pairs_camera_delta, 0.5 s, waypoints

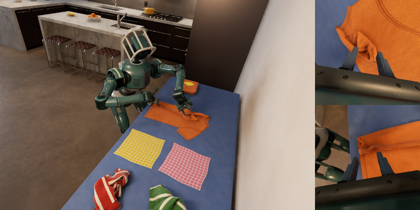R -22 -27 1487, 23 14 96, 92 29 -26, 45. L 230 56 1410, 42 63 66, -87 49 8, 45. Base. Camera 1761, 10 -81 -57

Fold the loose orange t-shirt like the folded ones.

R: position x=+1 y=+1 z=+5 rotation rx=+1.8 ry=+1.6 rz=+9.9 | L: position x=+8 y=-2 z=+10 rotation rx=-5.4 ry=-8.3 rz=+1.7 grip=-3 | base forward=+0 left=+0 turn_left=+0.0
